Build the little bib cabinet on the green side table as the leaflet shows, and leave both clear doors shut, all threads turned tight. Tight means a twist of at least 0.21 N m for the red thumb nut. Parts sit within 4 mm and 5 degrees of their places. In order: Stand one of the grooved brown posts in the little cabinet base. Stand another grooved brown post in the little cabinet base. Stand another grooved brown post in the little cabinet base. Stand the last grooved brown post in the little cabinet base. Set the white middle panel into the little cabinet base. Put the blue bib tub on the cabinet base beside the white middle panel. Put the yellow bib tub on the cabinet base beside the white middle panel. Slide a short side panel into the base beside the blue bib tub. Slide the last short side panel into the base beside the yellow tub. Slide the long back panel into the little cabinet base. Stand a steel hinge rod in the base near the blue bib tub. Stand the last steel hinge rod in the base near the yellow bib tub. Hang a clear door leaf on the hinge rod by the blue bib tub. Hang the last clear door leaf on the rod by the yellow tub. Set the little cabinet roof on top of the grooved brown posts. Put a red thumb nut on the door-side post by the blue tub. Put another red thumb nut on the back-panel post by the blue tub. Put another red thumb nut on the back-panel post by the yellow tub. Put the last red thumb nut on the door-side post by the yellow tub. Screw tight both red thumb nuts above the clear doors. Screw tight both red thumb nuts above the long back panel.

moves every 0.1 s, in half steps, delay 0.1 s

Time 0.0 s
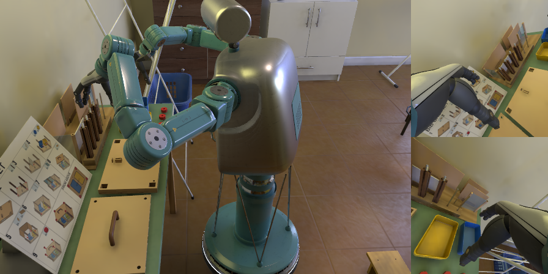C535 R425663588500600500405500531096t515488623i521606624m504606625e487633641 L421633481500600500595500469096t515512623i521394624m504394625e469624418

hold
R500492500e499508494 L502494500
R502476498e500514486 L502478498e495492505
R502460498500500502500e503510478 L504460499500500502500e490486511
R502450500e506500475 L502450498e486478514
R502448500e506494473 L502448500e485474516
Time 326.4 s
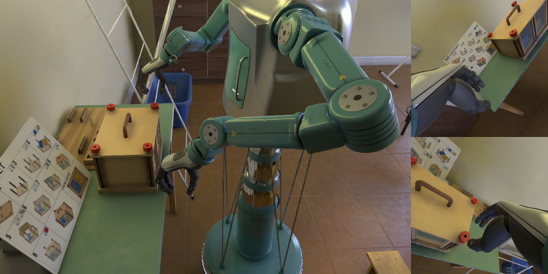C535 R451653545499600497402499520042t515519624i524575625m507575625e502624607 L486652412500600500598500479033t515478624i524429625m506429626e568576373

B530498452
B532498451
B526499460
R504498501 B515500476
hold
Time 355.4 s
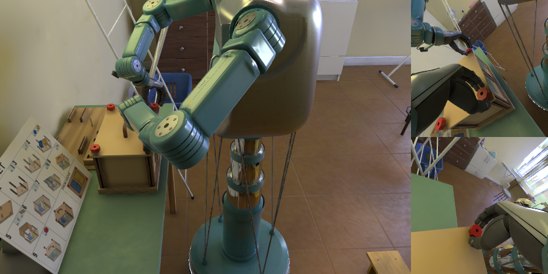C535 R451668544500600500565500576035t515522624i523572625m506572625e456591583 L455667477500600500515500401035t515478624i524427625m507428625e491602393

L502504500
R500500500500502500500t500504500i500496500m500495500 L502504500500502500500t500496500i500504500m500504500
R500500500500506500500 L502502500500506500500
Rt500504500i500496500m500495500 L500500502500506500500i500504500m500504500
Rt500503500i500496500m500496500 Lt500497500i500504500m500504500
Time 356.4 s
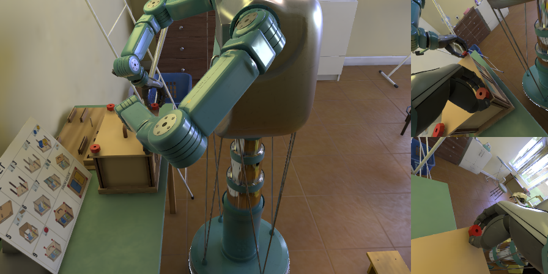C535 R451668544500600500581500558024t515527624i524567625m506565625e457593586 L455668477500600500492500400025t516472624i524433625m507432625e488602396

R500500502500604500500t502511497i499493498m500494498e520510552 L497498504500604500500i499506499m499507498
R500500502500608500500 L500498502500610500500t499490498
R500500502500612500500 L500498500500610500500
R502500500498612500500t503512498e542502579 L500498502500610500500
R502500500498612500500 L500500502498612500500t498490497
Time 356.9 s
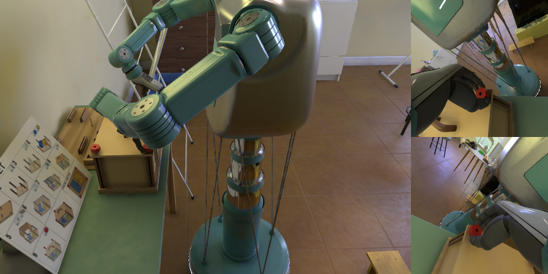C535 R451668544500600500593500463023t514527624i524566625m507564625e465595602 L455668477500600501413500451023t517472624i523434625m506433625e473601414

R500500500500612500500 L500500502498612500500e454484586
R502500500500612500500 L502500500500612500500
R502500500498608500500e562486572 L500498500500608502500
R502500500498600502500 L500498500498600502500
R502500500500590502500t503510498i499495499m500496499 L500498500498590502500t499491498i500504499m501505498
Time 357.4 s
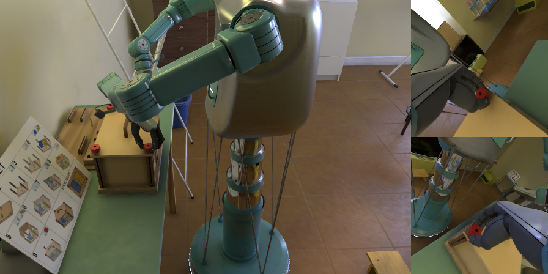C535 R451668544500600501520501402023t515527624i524566625m507564625e480593621 L455668477500600500411500545023t516472624i523434625m506433625e464598433

R502500498498562502500t501504499i500498500m500498500 L500500498500562500500t499496499i500502499m500502499
R502500498496530499500t500499500i500501500m500501500 L500500498500530500500t500501500i500499500m500499500
R502500498 L500500500500510500500t500501500
R500500500500500500500t500498500i500502500m500502500 L500498500500500500500t500502500i500498500m500498500
R500502500502470500500t500498500i500502500m500502500 L500500500500470500500t500502500i500497500m500498500
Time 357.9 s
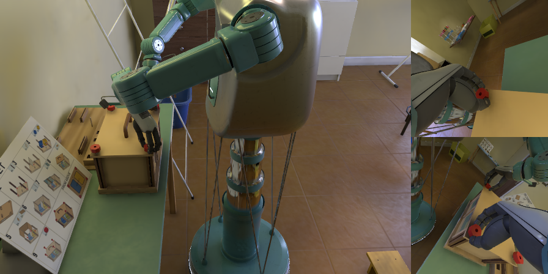C535 R451668544500600500491500400026t514526624i524568625m507566625e484592625 L455668477500600500428500570026t516474624i524433625m506432625e463597436

R500500500502436500500t500495500i500504500m500505500 L500500500500436500500t500505500i500495500m500496500e506506477
R500498498500414500500t501494500i500507500m500508500 L498502498500414500500t499506500i500494500m500495500
R500500498498404500500 L498500500500406500500
R500500498498402500500i500503500e445508439 L500500500500402500500i500497500
R500500498500402500500 L500500500500402500500t500502500
